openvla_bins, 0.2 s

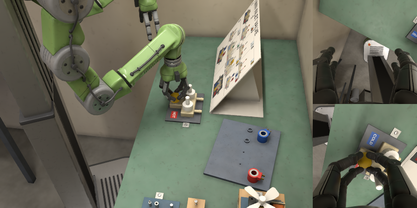R 69 -35 1253, 8 72 69, 96 -24 13, 5, tips 19 -10 145, 18 11 145, -18 10 145, -18 -10 145. L -26 -312 1373, 9 72 69, 25 65 -71, 126, tips 18 74 147, 18 -74 147, -18 -74 147, -18 74 147. Base. Camera 908, -9 -72 -69

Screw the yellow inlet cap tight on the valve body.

128 128 127 129 134 133 0 128 127 129 128 131 129 128 130 129 128 126 129 128 128 128 128 128 128 255 128 128 128 128 128 128 128 128 128 128 128 128 128 128 128
